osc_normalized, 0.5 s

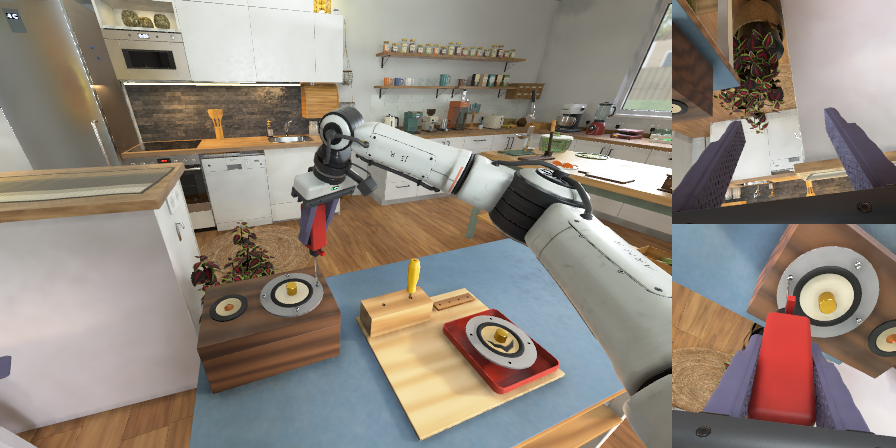R 638 -267 305, 36 8 -93, -22 98 0, 42. L 537 246 306, 74 -20 -64, 26 97 0, 80. Base. Camera 150 -46 599, 77 -45 -45, -50 -87 0

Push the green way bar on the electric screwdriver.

[0.001, 0.001, -0.078, 0.000, 0.000, 0.000, 0.51, 0.000, 0.000, 0.000, 0.000, 0.000, 0.000, -0.25, 0.000, 0.000, 0.000]
